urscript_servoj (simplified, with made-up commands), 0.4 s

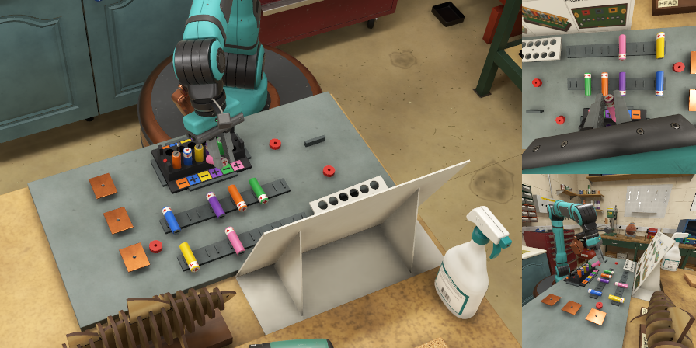R joints 22 3 93 16 70 132, 716 -208 144, 32 15 -93, 37 -93 -2, 18. Base. Camera 1774 -478 1411, -61 20 -77, 26 96 5
servoj([0.3925, 0.0548, 1.6261, 0.2811, 1.2153, 2.3037])
rq_move(214)
set_base([0.000, 0.000, 0.0000])

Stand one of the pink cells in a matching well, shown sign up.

servoj([0.4989, -0.1620, 1.9515, 0.8436, 1.0382, 1.7629])
rq_move(220)
set_base([0.000, 0.000, 0.0001])
